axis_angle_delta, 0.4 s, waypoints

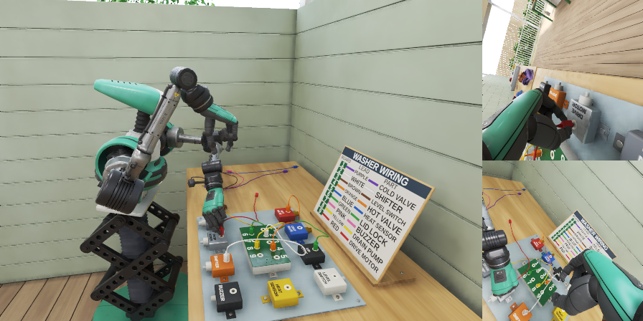R 417 -388 378, 1 0 -100, 85 52 1, 15, tips 15 26 125, 15 68 125, 7 44 74, -10 40 66, -21 39 59. L 399 -308 65, 40 -13 -91, 32 95 1, 1, tips 16 -36 124, 16 -59 125, 7 -45 63, -10 -43 56, -22 -42 51. Base. Camera 465 -1147 594, 1 95 -32, 100 -1 0

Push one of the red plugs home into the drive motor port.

right position: 0.0 0.0 0.0; thumb: 0.0 0.0 0.0; index: 0.0 0.0 0.0; middle: 0.0 0.0 0.0; ring: 0.0 0.0 0.0; little: 0.1 0.0 -0.1
left position: 0.1 0.1 -0.5; rotation: 0.88 0.46 0.14 0.1; gripper: 0.0; thumb: 0.3 -1.7 -0.6; index: 0.3 1.8 -0.7; middle: 0.0 0.1 0.1; ring: 0.0 0.1 0.0; little: 0.0 0.0 0.0
base: 0.0 0.0 0.0
